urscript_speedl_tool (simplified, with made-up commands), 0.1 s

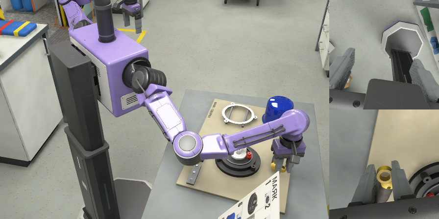R 380 928 852, 0 100 0, -100 0 -8, 26. L -177 749 1630, 0 100 0, 59 0 -81, 94. Base. Camera 1864, -2 61 79, 100 3 0

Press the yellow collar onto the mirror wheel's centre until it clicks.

right: speedl(in_tool([-0.140, 0.182, -0.082, -0.02, 0.06, 0.65]), a=5)
right: rq_move(254)
left: speedl(in_tool([0.000, 0.000, 0.000, 0.00, 0.00, 0.00]), a=5)
left: rq_move(0)
set_base([0.000, 0.000, 0.00])
